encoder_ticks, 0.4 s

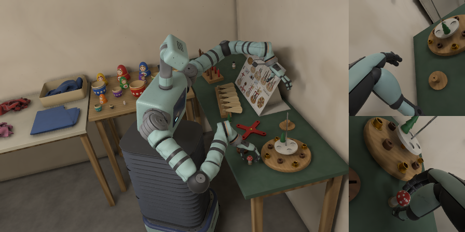R joints 59 41 -54 124 65 -122 114, 481 -87 834, 7 -6 -100, 100 5 7, 39, tips 12 14 104, 18 66 106, 3 65 105. L joints 80 82 -50 100 116 -77 29, 570 278 1023, 0 0 -100, -85 52 0, 81, tips 13 26 94, 18 -104 94, 3 -104 96. Torso joints 179. Base. Camera 674 -1178 1897, -37 74 -57, 93 34 -16
2717,2511,1431,3463,2785,660,3341,39,12,14,104,18,66,106,3,65,105,2964,2984,1479,3186,3363,1173,2378,81,13,26,94,18,-104,94,3,-104,96,179,0,0,2048

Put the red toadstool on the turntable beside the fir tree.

2702,2506,1417,3451,2749,683,3330,32,13,18,104,18,61,105,3,62,105,2964,2984,1479,3186,3363,1173,2378,81,13,26,94,18,-104,94,4,-104,95,179,0,0,2048
